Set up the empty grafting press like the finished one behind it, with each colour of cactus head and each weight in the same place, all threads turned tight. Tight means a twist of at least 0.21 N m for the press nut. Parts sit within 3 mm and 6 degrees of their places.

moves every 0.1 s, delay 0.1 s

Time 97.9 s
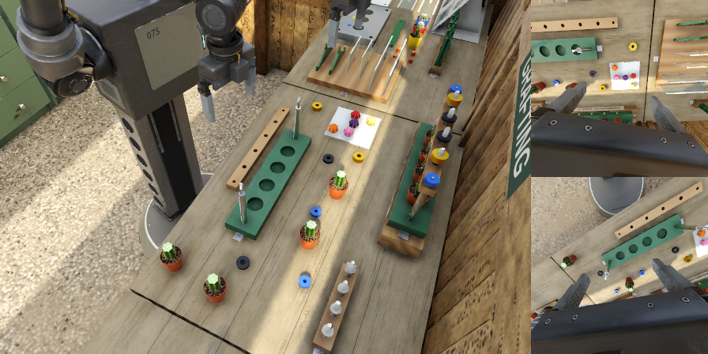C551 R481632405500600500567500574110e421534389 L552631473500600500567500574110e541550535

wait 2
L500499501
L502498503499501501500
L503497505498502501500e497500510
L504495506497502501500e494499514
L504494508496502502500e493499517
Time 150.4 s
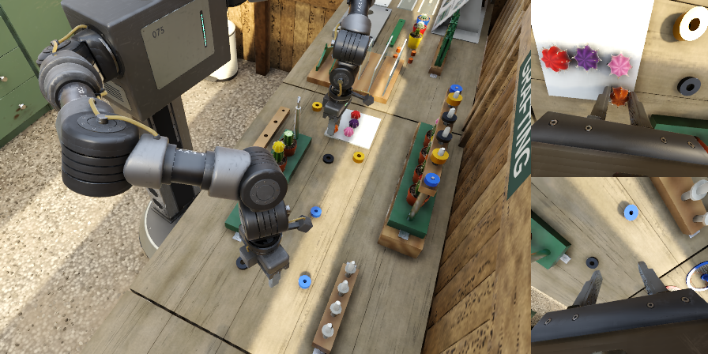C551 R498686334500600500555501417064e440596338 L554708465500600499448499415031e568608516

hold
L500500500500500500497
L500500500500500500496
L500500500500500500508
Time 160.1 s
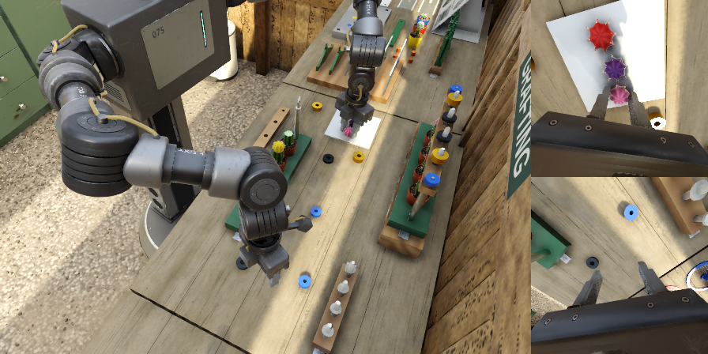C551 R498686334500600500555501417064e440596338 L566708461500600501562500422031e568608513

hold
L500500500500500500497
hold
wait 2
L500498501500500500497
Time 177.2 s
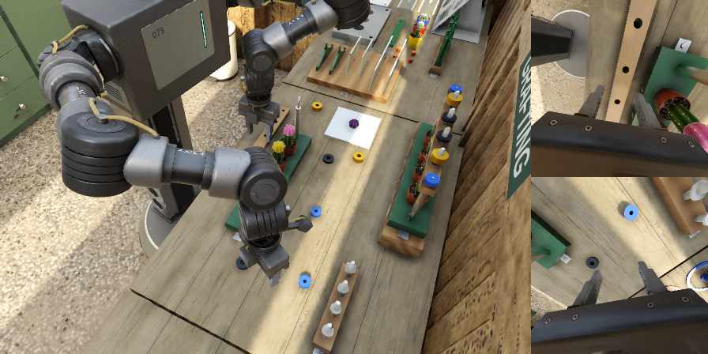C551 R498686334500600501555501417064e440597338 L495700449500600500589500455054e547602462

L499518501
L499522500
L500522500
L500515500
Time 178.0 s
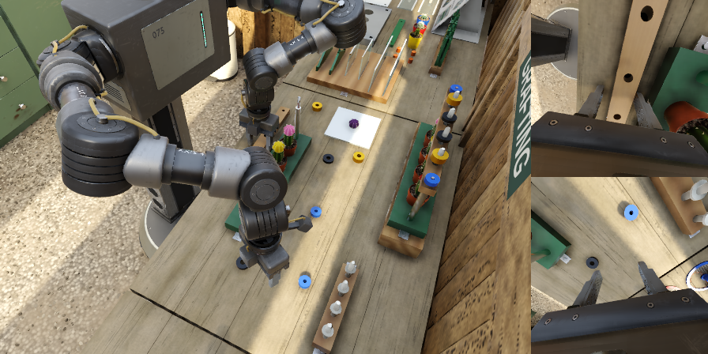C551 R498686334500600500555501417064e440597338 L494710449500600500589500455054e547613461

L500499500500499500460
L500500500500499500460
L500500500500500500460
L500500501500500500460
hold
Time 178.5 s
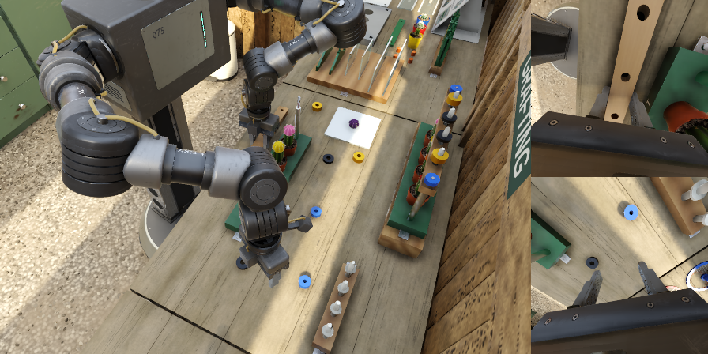C551 R498686334500600501555501417064e440597338 L495710449500600500590500456034e547613461

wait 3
L500498500
L500494500
L500484500
L500474499
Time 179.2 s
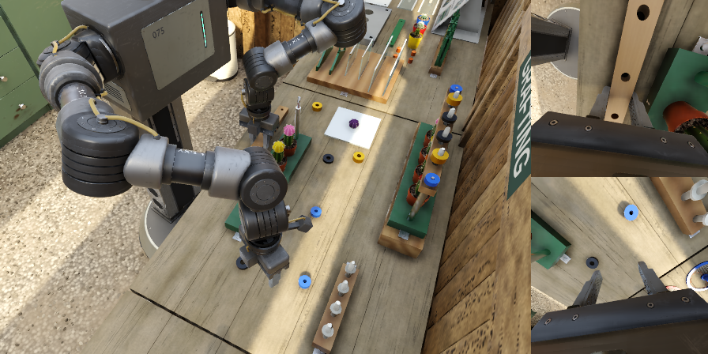C551 R498686334500600501555501417064e440597338 L495709449500600500590500456033e547610461

L501462495e497460505
L502454491e496452509
L504451484e496452513
L505452479e496457515
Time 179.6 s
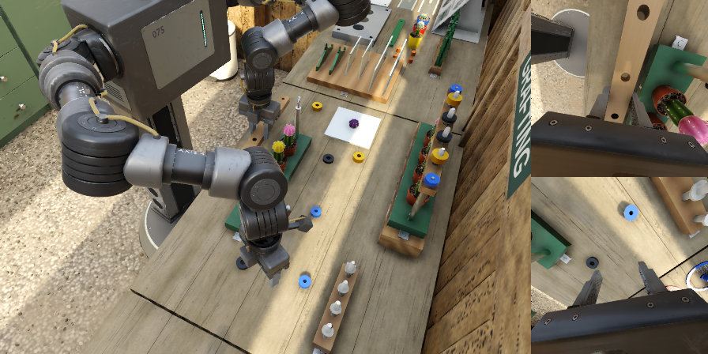C551 R498686334500600501555501417064e440596338 L495693447500600500590500456033e546592464

L506453474e494461514
L507454472e492465513
L508455471e490469510
L508458469e489473507
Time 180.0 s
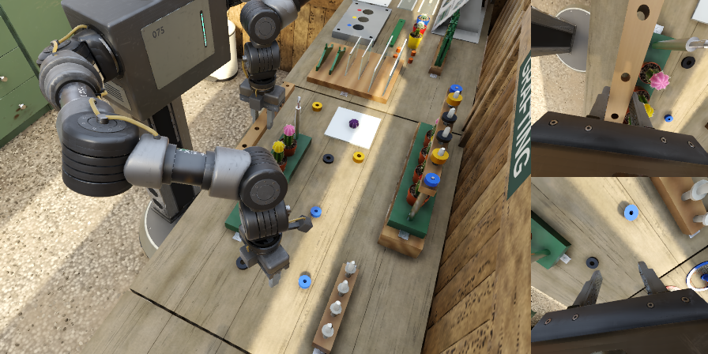C551 R498686334500600500555501417064e440596338 L498673436500600500590500456033e543577470

L509467465e486480499
L510477463
L509489466
L508497471
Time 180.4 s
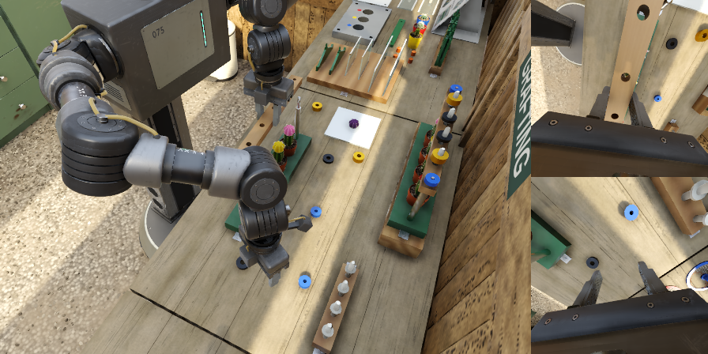C551 R498686334500600500555501417064e440596338 L502660421500600501590501456033e537571467

L505501482
L502501491
L501500498
hold
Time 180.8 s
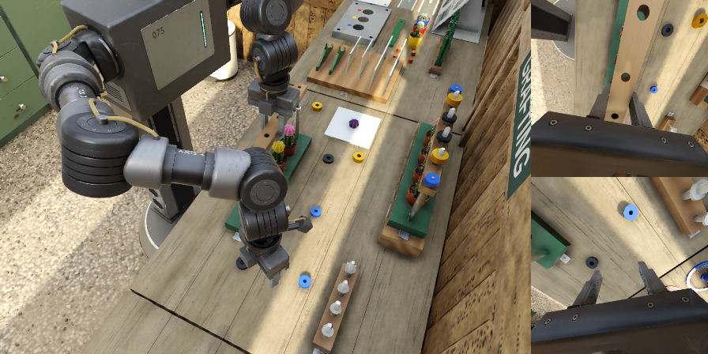C551 R498686334500600501555501417064e440596338 L504661414500600500590500456033e535572465

hold
hold
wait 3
L499501500
L499504499
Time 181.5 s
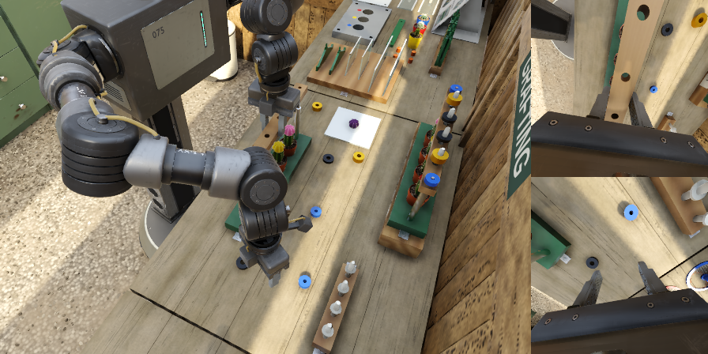C551 R498686334500600501555501417064e440596338 L504661415500600500590500456033e535572465

L499507499
L500509500
L500508501
L500505501
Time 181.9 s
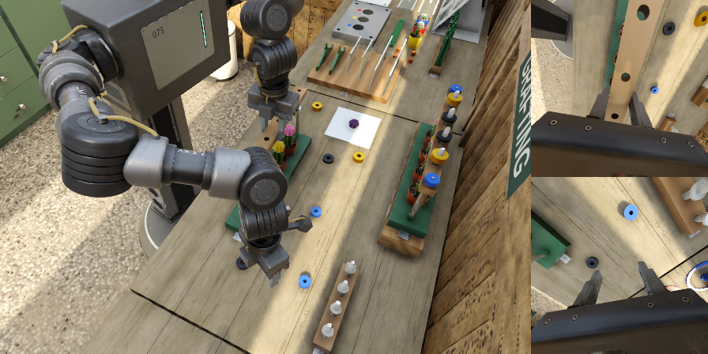C551 R498686334500600501555501417064e440596338 L504664414500600500590500456033e536575463

hold
hold
hold
L500503499
L501506499
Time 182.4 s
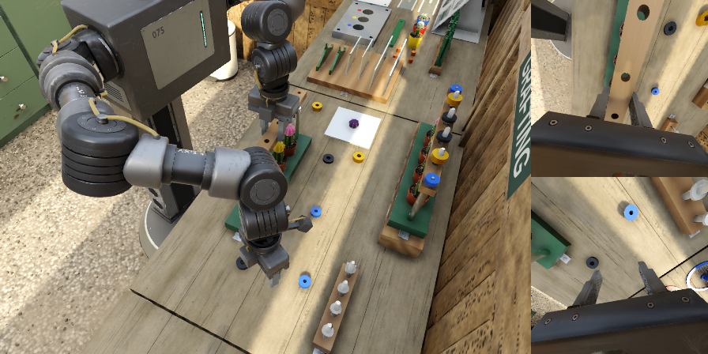C551 R498686334500600501555501417064e440596338 L504665414500600500590500456033e536575463

L501507499
L501505500
L501503500
L500501500
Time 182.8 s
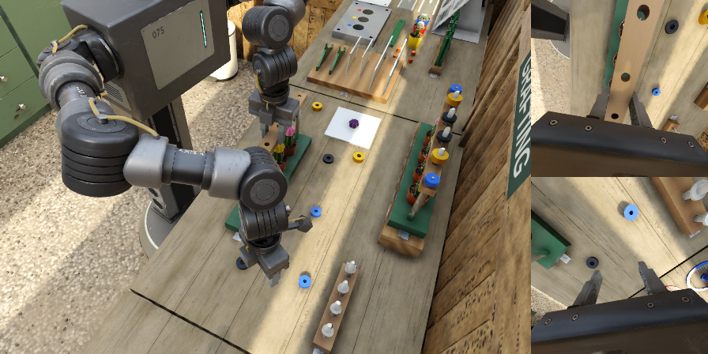C551 R498686334500600500555501417064e440596338 L504668414500600500590500456033e537577462

hold
L499500501
L498500501
L498500501
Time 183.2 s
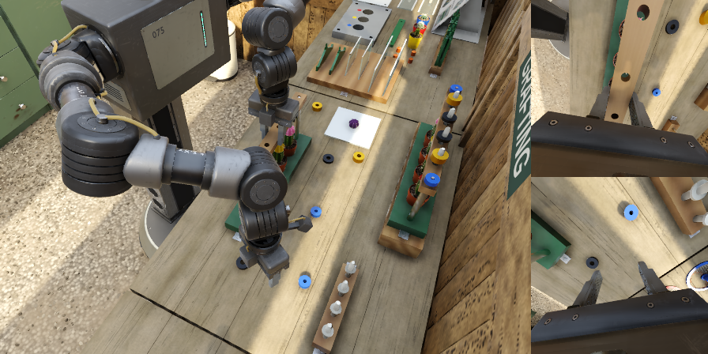C551 R498686334500600501555501417064e440596338 L504668414500600500590500456033e537577462

L498501501
L499501502
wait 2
L500502501
L501502501
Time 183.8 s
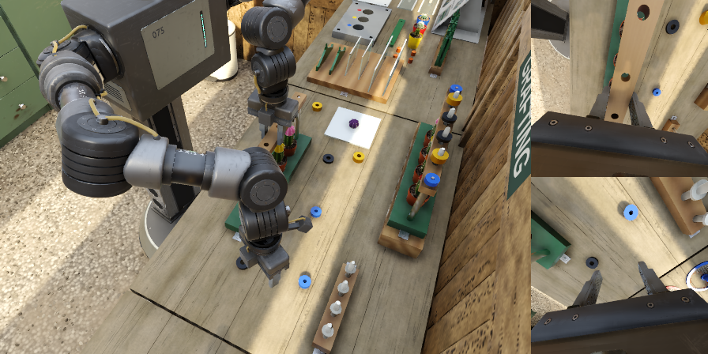C551 R498686334500600501555501417064e440597338 L504668414500600500590500456033e537577462

L502502501
L502503500
L501504500
L499503500
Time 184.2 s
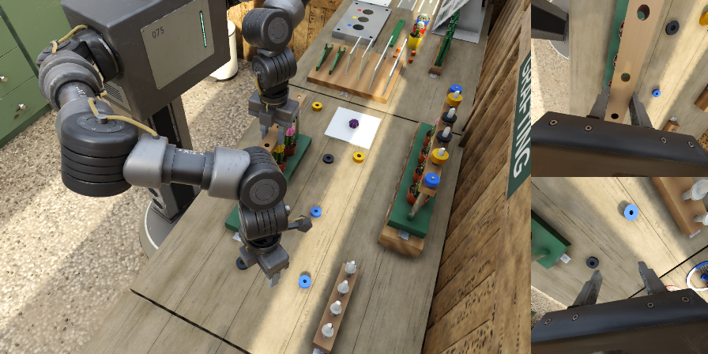C551 R498686334500600501555501417064e440597338 L504669414500600500590500456033e537578462

hold
hold
hold
hold
L500501500
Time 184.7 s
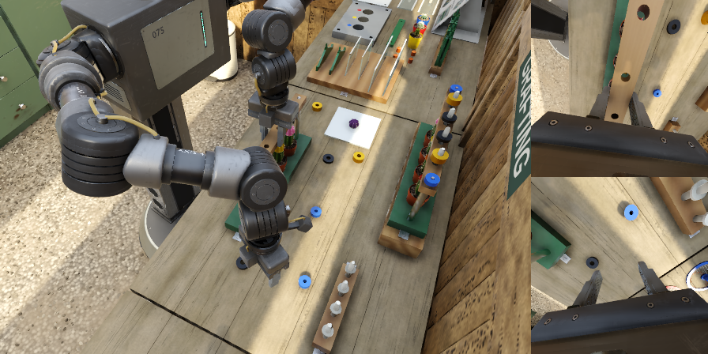C551 R498686334500600501555501417064e440596338 L504669414500600500590500456033e537578462

L500503500
L500506500
L500508500
L500507500
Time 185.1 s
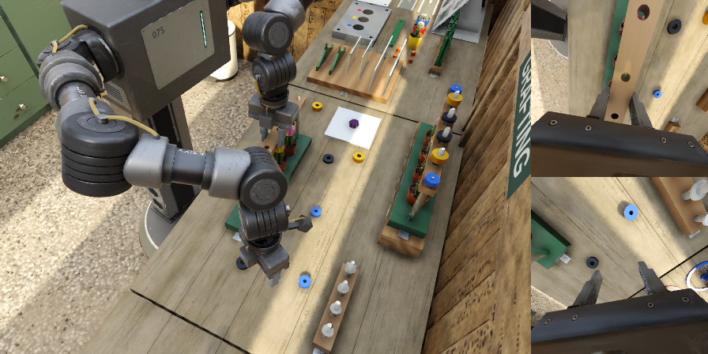C551 R498686334500600500555501417064e440596338 L504671414500600500590500456033e537580461

L500504500
hold
L500501501
hold
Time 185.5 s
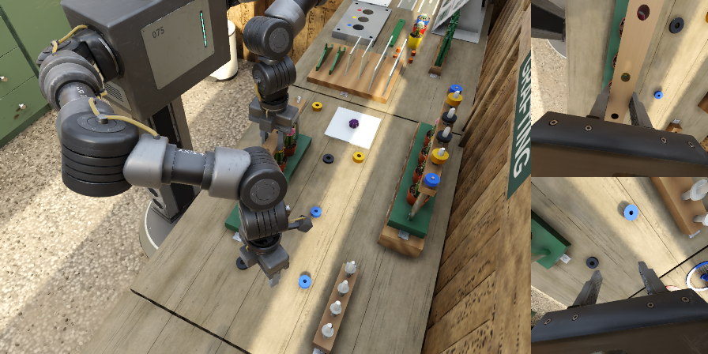C551 R498686334500600501555501417064e440596338 L504673414500600500590500456033e537581461

hold
R500500500500500500480 L500501501500500500515
hold
hold
hold
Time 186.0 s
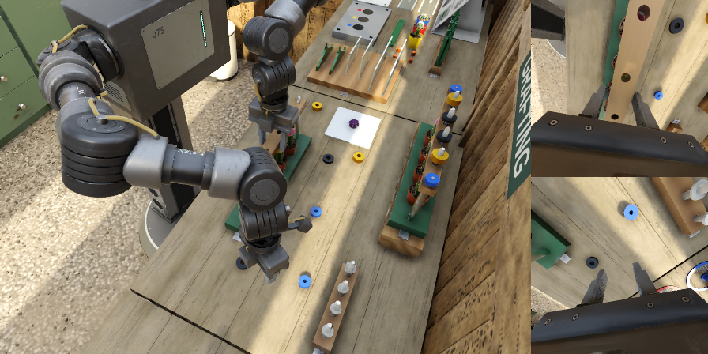C551 R498686334500600501555501417044e440597338 L504673414500600500590500456048e538581461

R501500501 L499499500
R503502501 L499496500
R511506501 L500488500e496489503
R521512502 L501478499
